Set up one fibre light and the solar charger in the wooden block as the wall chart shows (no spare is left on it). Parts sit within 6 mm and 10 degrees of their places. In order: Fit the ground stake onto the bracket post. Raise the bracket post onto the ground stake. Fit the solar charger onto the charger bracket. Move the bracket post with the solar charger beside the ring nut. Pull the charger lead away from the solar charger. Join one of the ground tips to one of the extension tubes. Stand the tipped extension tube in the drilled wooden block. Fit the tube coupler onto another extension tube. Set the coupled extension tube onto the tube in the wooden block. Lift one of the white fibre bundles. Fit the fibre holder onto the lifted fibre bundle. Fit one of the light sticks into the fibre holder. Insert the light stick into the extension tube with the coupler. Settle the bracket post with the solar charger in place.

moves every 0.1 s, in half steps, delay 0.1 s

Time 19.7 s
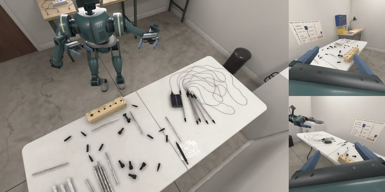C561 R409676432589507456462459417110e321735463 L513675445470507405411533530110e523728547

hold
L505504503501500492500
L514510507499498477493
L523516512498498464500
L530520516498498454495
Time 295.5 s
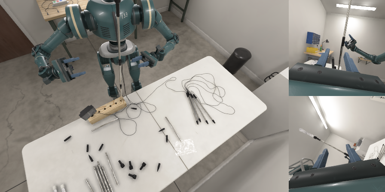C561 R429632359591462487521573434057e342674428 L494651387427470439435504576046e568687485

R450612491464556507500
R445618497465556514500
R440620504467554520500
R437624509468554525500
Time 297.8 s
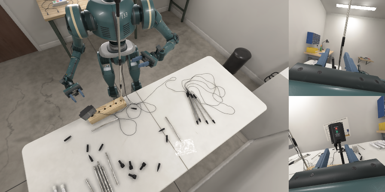C561 R401710357564483425424502435037e379701470 L494651387427470438435504576046e568687485

R532520457503498500500
R535520452
R538520449502498499500
R539518450503496500500
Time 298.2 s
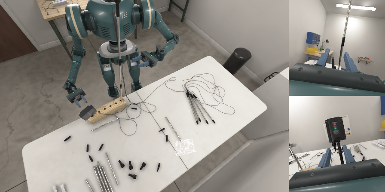C561 R407713348565484426425502434037e381705460 L494651387427470438435504576046e568687485

R537510455503498500500
R534502460503498500500
R528500468
R520498475
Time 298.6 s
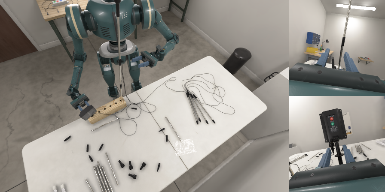C561 R415715338566485427426504433037e383706452 L494651387427470438435504576046e568687485

R512498487
R505498496
hold
hold
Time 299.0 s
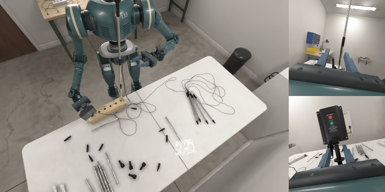C561 R417715336566485427426504433037e384706450 L494651387427470439435504576046e568687485

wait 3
R499502498500500500490
R499502496500500500463
hold
hold
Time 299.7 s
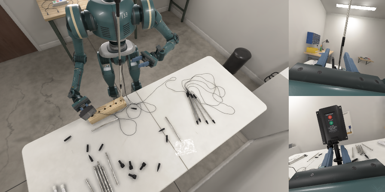C561 R417715336566485427426504433016e384706450 L494651387427470439435504576046e568687485

hold
hold
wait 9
R498498501499500498500
R497494503
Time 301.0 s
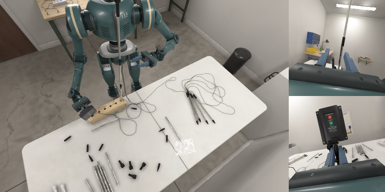C561 R417715336566484427426504433012e384707450 L494651387427470439435504576046e568687485

R495492507493500495500
R491490511491502492500
R490490513487502490500
R490490516485500489500
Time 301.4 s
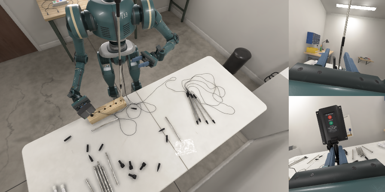C561 R415713338565477427426503433012e387707451 L494651387427470439435504576046e568687485

R489492515485500489500
R487494516485500489500
R489496515485500489500
R490498513487500490500
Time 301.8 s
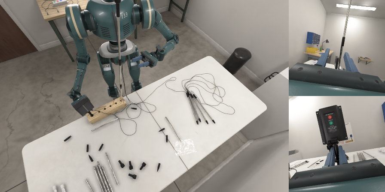C561 R413712341562464431426502433012e391708450 L494651387427470439435504576046e568687485

R494500511489500494500
R497502508493500495500
R498500504495500497500
hold
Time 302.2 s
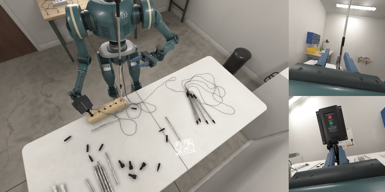C561 R412713343561457433426500433012e392708449 L494651387427470439435504576046e568687485

hold
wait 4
R500500497
R502500496
R503502497
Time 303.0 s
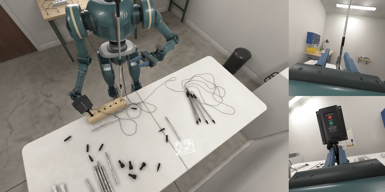C561 R412713343561458433426500433012e392708449 L494651387427470439435504576046e568687485

R502504499
R502504499
R502504499
hold
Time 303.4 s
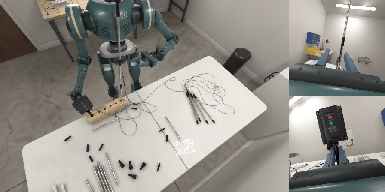C561 R412713343561458433426500433012e392708448 L494651387427470439435504576046e568687485

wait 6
R502502499502500499500
R503500497
hold
R502500499500500500500
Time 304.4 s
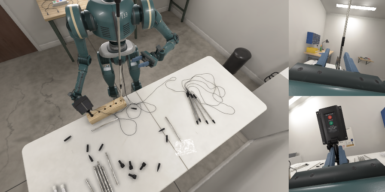C561 R412713342561458433426501433012e392708448 L494651387427470439435504576046e568687485

hold
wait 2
R500500500499500498509
hold
hold
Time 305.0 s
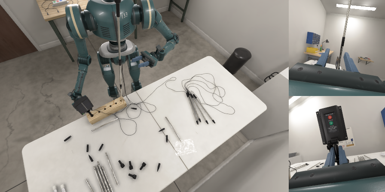C561 R412713342561458433426500433013e392708448 L494651387427470439435504576046e568687485

R500500500502500499509
hold
R500502500500500500509
hold
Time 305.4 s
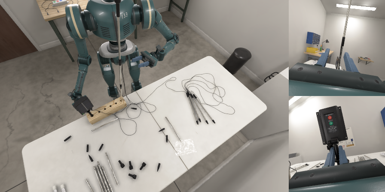C561 R412713342561458433426501433013e392708448 L494651387427470439435504576046e568687485

hold
R500502500501500502510
R500502500501500502503
R500498500500500500497
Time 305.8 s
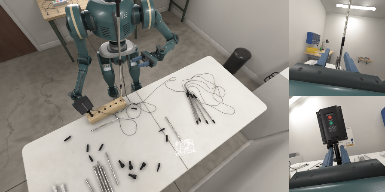C561 R412714342561459433426501433016e392708448 L494651387427470439435504576046e568687485

hold
R500500500500500500504
hold
hold
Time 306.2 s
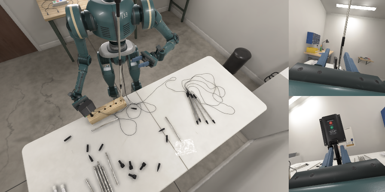C561 R412714342561459433426501433023e392708448 L494651387427470439435504576046e568687485

hold
hold
hold
hold
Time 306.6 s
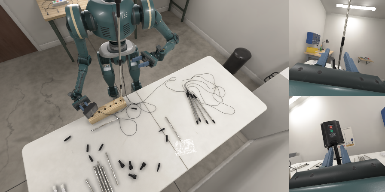C561 R412714342561459433426501433023e392708448 L494651387427470439435504576046e568687485

R500500500500500500511
hold
hold
hold
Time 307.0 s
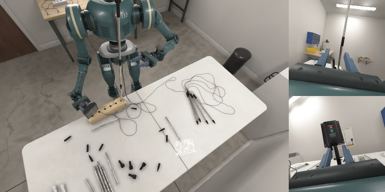C561 R412714342561459433426501433034e392708448 L494651387427470439435504576046e568687485

hold
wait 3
R505500496504498505497
R510502494508494509500
R515502490510490512500
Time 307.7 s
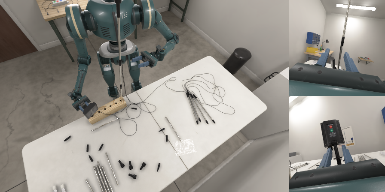C561 R414714341565464433428500430031e391708448 L494651387427470439435504576046e568687485

R519504489513488515500
R518504487513488515500
R518504487514488517500
R516504488512490514500
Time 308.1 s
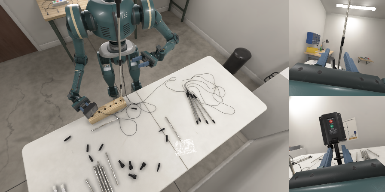C561 R418715338574478436434499424031e384706446 L494651387427470439435504576046e568687485

R512504492509492511500
R506502498505496506500
R502500499
hold
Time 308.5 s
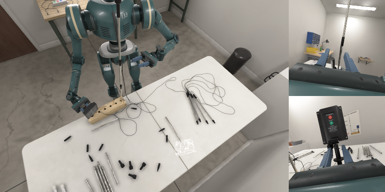C561 R419715338576483437436499423031e381706445 L494651387427470439435504576046e568687485

hold
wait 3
R500500500500500500469
hold
hold
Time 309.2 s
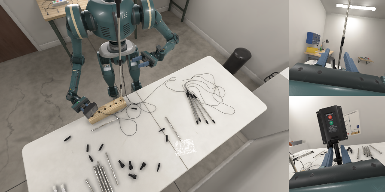C561 R419715338576483437436499423013e381706445 L494651387427470439435504576046e568687485

hold
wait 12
R497496500
R496494501497504497500
R491490502495510494500
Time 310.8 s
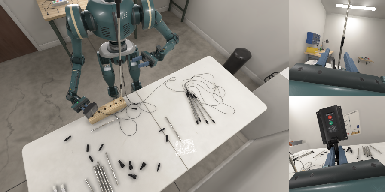C561 R418715338576483437436500423012e382706446 L494651387427470438435504576046e568687485

R488490508491514492500
R485490510488520489500
R484492512488524489500
R484492512488526489500
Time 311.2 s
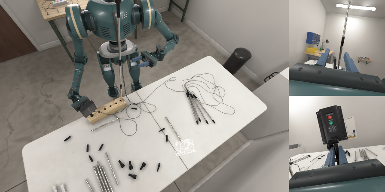C561 R416713339566474430427499432012e389708451 L494651387427470439435504576046e568687485

R484494512487524488500
R485498513487522488500
R488498513488520489500
R489500512489516491500
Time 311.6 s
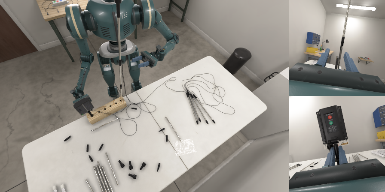C561 R412712342551462423416500445012e400709455 L494651387427470439435504576046e568687485

R491500511491510492500
R494500508493506495500
R495502507496502498500
R498504504
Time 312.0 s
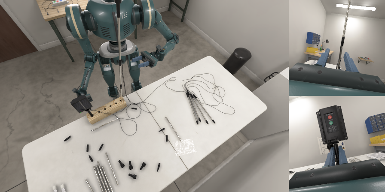C561 R411712344543455422413501451012e404709455 L494651387427470438435504576046e568687485

R498506501
R499506498
R499506498
hold
